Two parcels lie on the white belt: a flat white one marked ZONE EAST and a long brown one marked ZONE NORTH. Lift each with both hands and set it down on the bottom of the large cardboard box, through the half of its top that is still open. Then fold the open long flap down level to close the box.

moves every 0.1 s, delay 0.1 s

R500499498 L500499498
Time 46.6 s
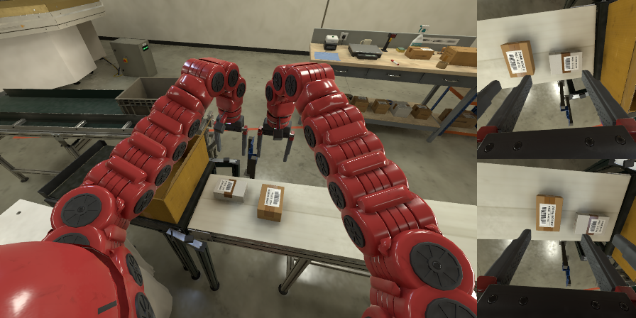C545 R526620372500600500403500524080e541554325 L491620380500600500403500524080e464558339

R499511501501495501500 L499506502500503500500
R497531506502488503500 L497518507501507499500
R495549509503482504500e503524504 L495529511501511498500e498525507
R494556511503479505500e505542506 L494534513502513498500e496530507
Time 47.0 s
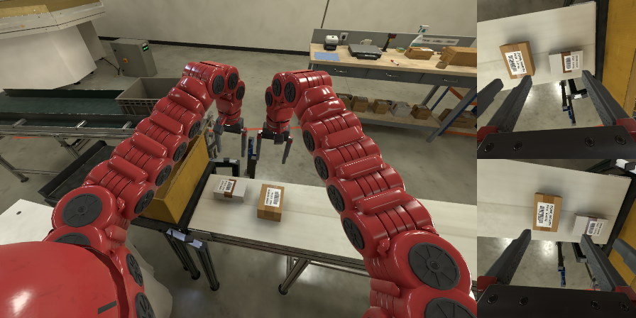C545 R526626374498600501401498516080e542558326 L491624382501600500404501529080e464559340

R493555511504479505500 L495536513502515497500
R492553511505479505500 L494536513503515498500
R492551510506479504500 L495536513504515498500
R492550508506478504500 L494535512505516498476
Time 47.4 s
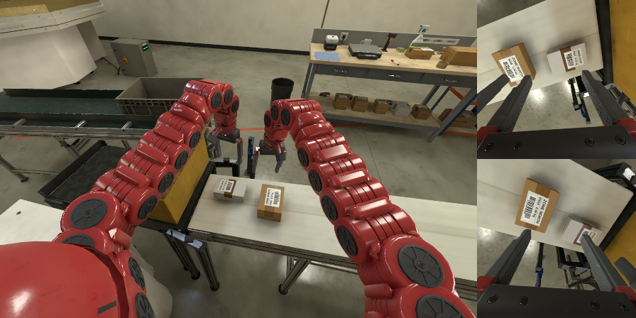C545 R523644378493600503400493494080e543572328 L489636386503600501410503543080e463569342

R491546509507478503500 L494536513506517499500
R491544508507478503500 L493536513506517499500
R490537509508479502500 L494536513507518500500
R491532507508479502500 L494537514508519501500
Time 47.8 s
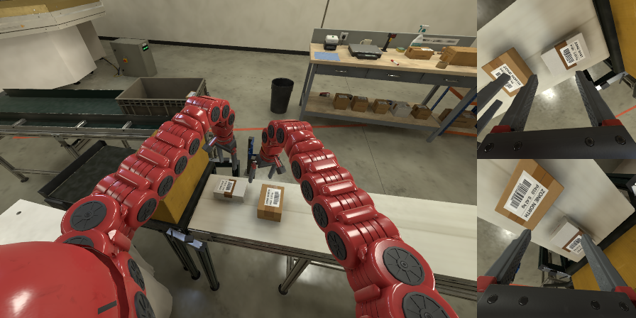C545 R520662382487599507407490464080e542584329 L486651392506600505422501563056e461575343

R489524505508480501500 L495536513509520502500
R492515504508482500500 L495532514510520504500e501526499
R493507502507484500500 L495528513510520505500e504521499
R494501501506486500500 L494525514510519507500e506517500
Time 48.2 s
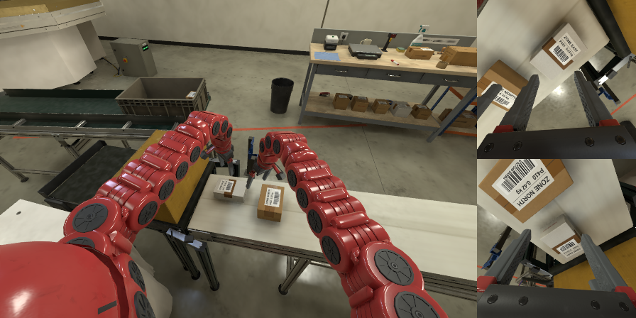C545 R517670384484598511417492444080e540592329 L484662397506599512437494577056e461582343

R495498500506487501500 L493521516509519509500e510507504
R498498500505488501500 L492518517508519511500e513506506
R499502500506488501500 L490517518507519512500
R500508501506487501500 L488518519506519512500
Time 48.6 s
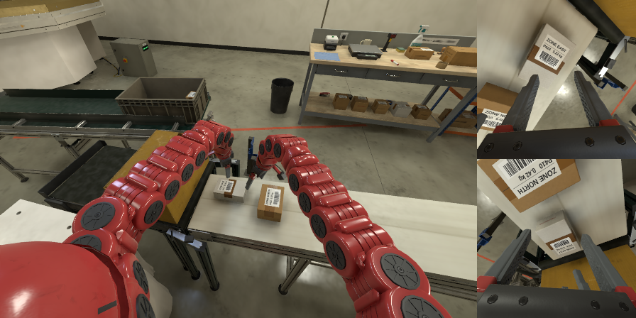C545 R515671385481597515429497430080e542594327 L482672403499598522461480590056e463587344

R499515502507485501500 L483521518505518512500
R498521502509483501500 L480525516504518511500
R496526502510482501500 L477529512503518510500
R494528502511481500500 L475532508502518509500
